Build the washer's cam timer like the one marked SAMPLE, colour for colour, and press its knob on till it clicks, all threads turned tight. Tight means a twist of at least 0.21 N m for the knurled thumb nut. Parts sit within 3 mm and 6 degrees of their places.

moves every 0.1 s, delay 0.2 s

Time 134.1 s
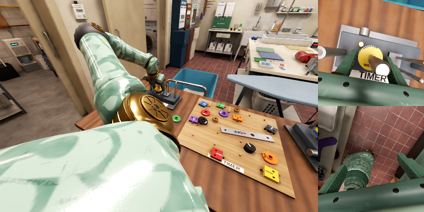C538 R598573172500600501512501401110e557525113 L498595425522590537586500449060e449512352 E583538

L500485500
L499471500496499503500
L499455500488499508500
L500445499481500512500
L502442498475500515500
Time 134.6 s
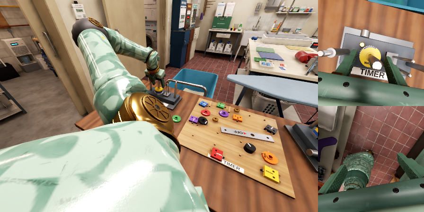C538 R598573172500600501512501401110e558525113 L497586425519592534586501449060e449509351 E583538

L513452491477501513500
L534472479485502507500e536492510
L547488470493502503500
L552495466498502501500
L553497466500503500503
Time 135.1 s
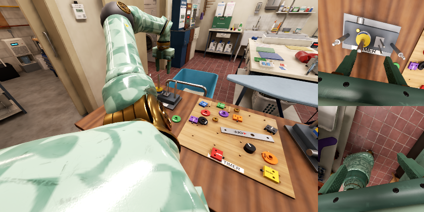C538 R598573172500600500512500401110e557525113 L507564420501600501585500447060e469501357 E583538

L554498466500503500500
L553502467499503500500
L552508467
L550517469500503499500
L546529471500503499500
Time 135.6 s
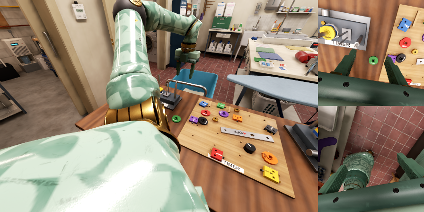C538 R598574172500600500512500401110e558525113 L535563402499600500582501443063e478498357 E583538

L540540475500503499500
L535548479500503499500
L531551481500503499500
L529551482
L525545484500502499500
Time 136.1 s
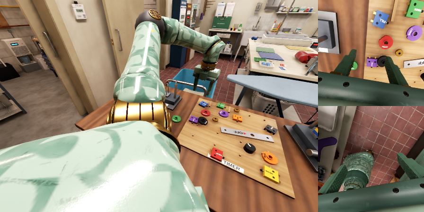C538 R598574172500600500512500401110e557525113 L557582389499600501579501439063e491505362 E583538

L519533488
L512520493
L505508498500500498500
hold
hold
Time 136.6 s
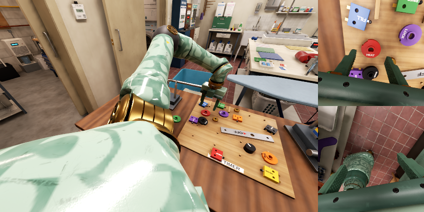C538 R598574172500600500512501401110e557525113 L567599383499600500577501437063e504514365 E583538

hold
L499505500500501500500
L499510500500502500500
L499517501500502500500
L499522501500502500500
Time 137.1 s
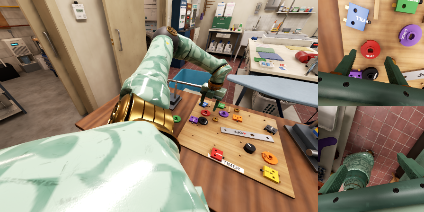C538 R598574172499600501512501401110e557525113 L567601383500600500577500436063e503515365 E583538

L499521500
L499514500
L499506500
L500502500500500499484
L500500500
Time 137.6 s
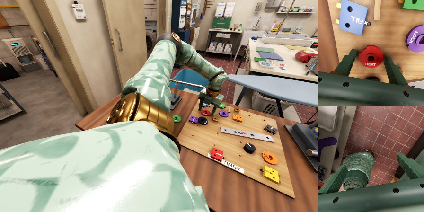C538 R598574172499600501512501401110e557525113 L567610383500600500575500434063e506519365 E583538

L500500500500500500500
hold
L500498500
L499490500
L498478501
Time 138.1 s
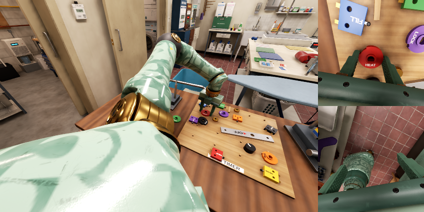C538 R598574172500600501512501401110e557525113 L567610383500600500575500434050e506520365 E583538

L491462505
L482450510
L474446515
L469447518
L465448521
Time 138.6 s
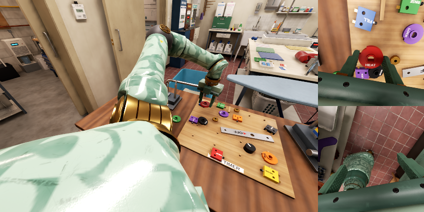C538 R598574172499600501512501401110e557525113 L562593386501600500575499434050e498514365 E583538

L462451522
L457458526
L451468529
L447482533
L445492534
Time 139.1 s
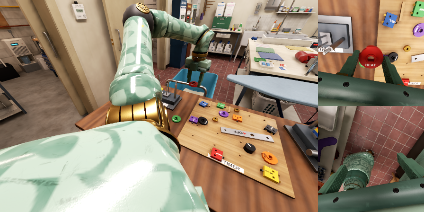C538 R598574172499600501512501401110e557525113 L542569398501600500575499434050e483502361 E583538

L444499535
L443501535501500501500
L443502535
L446501533e489510502
L458501526
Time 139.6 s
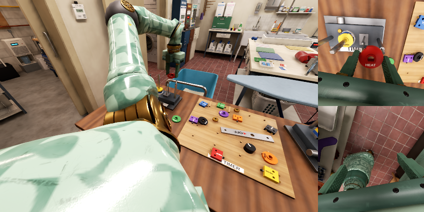C538 R598574172499600501512501401110e557525113 L514566415501600500576499435050e472500358 E583538

L472501517
L486500509
L495499503
hold
hold
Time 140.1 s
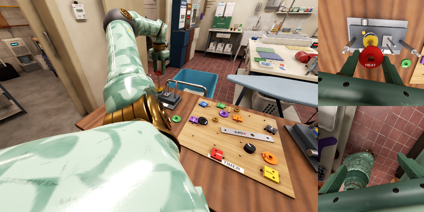C538 R598574172499600501512501401110e557525113 L498567425500600500576500435050e469504359 E583538

L499503500
L499507500
L499511499501500499500
L499513500502500498500
L500517500506500494500
L500522501512500490500
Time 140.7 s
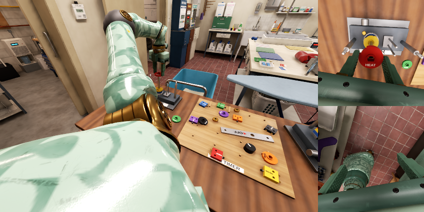C538 R598574172499600501512501401110e557525113 L498570425500600501576500435050e468505359 E583538

L500524501515500487500
L500525501516500486500
L500527501515500487500
L500528500513500489500e473517489
L500523500507500493500
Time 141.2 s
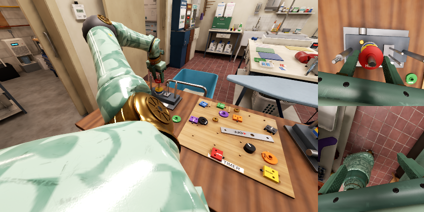C538 R598574172500600501512501401110e558525113 L498581425518596522576500435050e453509354 E583538

L500516500
L500508500500501500500
hold
hold
hold
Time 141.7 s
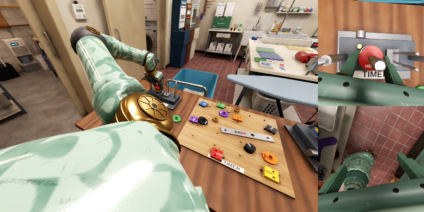C538 R598573172500600501512501401110e557525113 L498592425529590533576500435050e446514351 E583538

L500499500500500500510
hold
hold
hold
L499494500
L499484500499499501500
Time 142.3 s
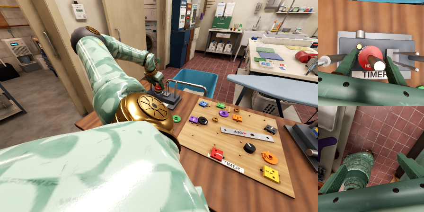C538 R598573172500600501512501401110e557525113 L498592425529590533575500434060e446514351 E583538

L498469500494499506500
L498453500485500514500
L502446494479501519500
L507447485478502519500
L514460470483504514500
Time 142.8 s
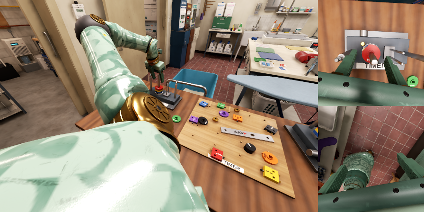C538 R598573172500600500512501401110e558525113 L497576425516597520576501435060e451508352 E583538

L522479453491506507500
L526494443497507502503e487481483
L527501439499508500500e482486483
L525511442499509500500e486493488
L523526447499510500500
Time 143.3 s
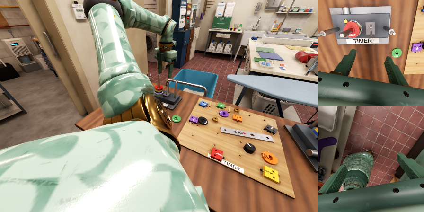C538 R598574172500600500512501401110e558525113 L507563405500600501569501428063e463495351 E583538

L521540455499510500500
L516551464499509500500
L513557470499508500500
L512558473499508499500
L510549477500507499500
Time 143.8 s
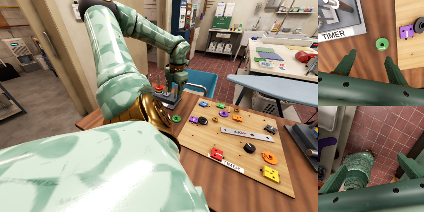C538 R598573172500600501512501401110e558525113 L518582381499600501556501417063e460496350 E583538

L507535483500506499500
L503520490
L501508496
hold
hold
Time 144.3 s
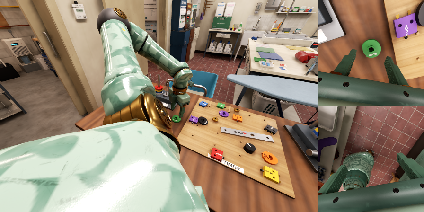C538 R598573172500600501512501401110e557525113 L522601372500600500548500412063e465504357 E583538

L500504500
L500510500e502508504
L499518501500501501500e504512507
L500523501
L500521500
L500514500
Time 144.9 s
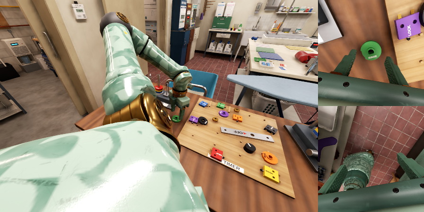C538 R598573172499600501512501401110e557525113 L522605373500600500548500412063e466507359 E583538

L499506500
L499502500500500500484
L500500500
hold
L500500500
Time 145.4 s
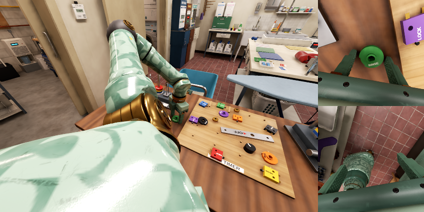C538 R598574172500600501512501401110e557525113 L522612373500600500547500412050e469511361 E583538

L500498500
L500491500
L499480501
L496464506
L494451513
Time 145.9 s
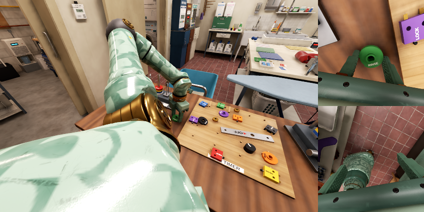C538 R598573172499600500512501401110e557525113 L523610373499600500547500412050e468510361 E583538

L491445520
L488445525e484481482
L486446528500499500500
L486448531
L483455537
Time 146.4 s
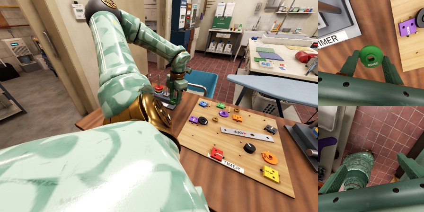C538 R598573172499600501512501401110e557525113 L518584382500600500547500412050e461499353 E583538

L479466544
L476480551
L474492555
L474499555501499500500
L475503552
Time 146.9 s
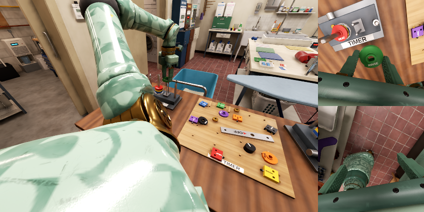C538 R598573172500600501512501401110e557525113 L508565404500600500548500412050e461494350 E583538

L480504541
L487503527
L493502513
L497501504
hold
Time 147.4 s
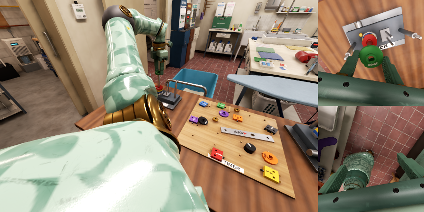C538 R598573172500600501512501401110e557525113 L498566424500600500549500413050e469503358 E583538

hold
L500503500
L500506500500500501500
L500510500
L500513499
L500521499
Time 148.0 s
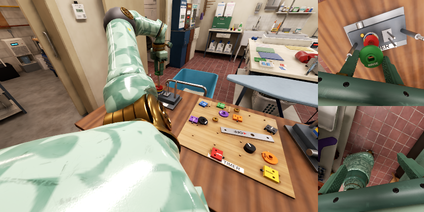C538 R598573172500600501512501401110e557525113 L497568425500600501549501413050e470504359 E583538

L500529500
L500535500
L500535500e497517506
L499527500e497514505
L499517499
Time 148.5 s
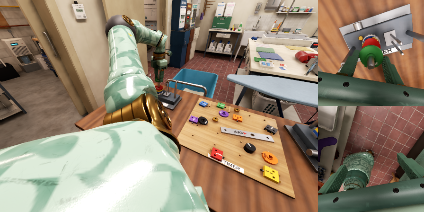C538 R598573172500600501512501401110e557525113 L498580425499600500549501413050e469509361 E583538

L500508499
hold
hold
L500499500500500500510
hold
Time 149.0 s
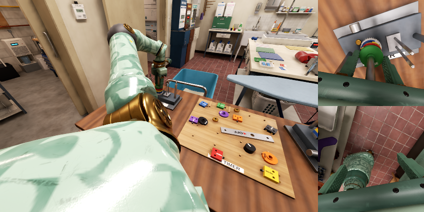C538 R598574172499600501512501401110e558525113 L498589425499600501549501413050e468513362 E583538

hold
hold
L499498500
L499488500
L499475500
L499457500
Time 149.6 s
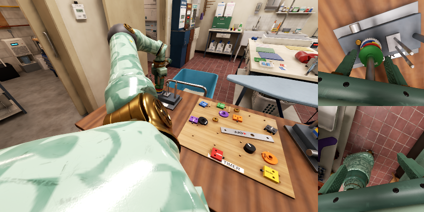C538 R598574172500600501512501401110e558525113 L498589425499600501549501413060e469513362 E583538

L500445500
L500450500
L500466499
L500483500
hold
